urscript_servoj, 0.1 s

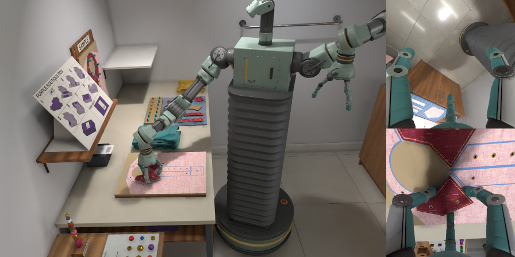R joints 35 33 -10 66 76 -124 -36, 520 -449 50, -1 1 -100, 27 96 0, 65, tips 0 -41 147, 35 20 147, -36 20 147. L joints -4 127 24 125 -80 99 -78, 309 331 481, 0 0 -100, 0 -100 0, 142, tips 0 82 147, 71 -41 147, -71 -41 147. Torso joints 481. Base. Camera 1513 193 1073, -78 -31 -55, -34 94 -5
servoj([0.6116, 0.5712, -0.1767, 1.1454, 1.3316, -2.1574, -0.6348]) # right
rq_move(138) # right
set_thumb([0.000, -0.041, 0.147]) # right
set_index([0.035, 0.020, 0.147]) # right
set_middle([-0.036, 0.020, 0.147]) # right
servoj([-0.0635, 2.2183, 0.4274, 2.1876, -1.3915, 1.7341, -1.3681]) # left
rq_move(0) # left
set_thumb([0.000, 0.082, 0.147]) # left
set_index([0.071, -0.041, 0.147]) # left
set_middle([-0.071, -0.041, 0.147]) # left
set_torso([0.481])
set_base([0.000, 0.000, 0.0000])

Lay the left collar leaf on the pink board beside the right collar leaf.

servoj([0.6049, 0.5643, -0.1801, 1.1334, 1.3028, -2.1172, -0.6639]) # right
rq_move(165) # right
set_thumb([0.000, -0.037, 0.146]) # right
set_index([0.032, 0.017, 0.146]) # right
set_middle([-0.032, 0.017, 0.146]) # right
servoj([-0.0644, 2.2185, 0.4274, 2.1868, -1.3915, 1.7341, -1.3687]) # left
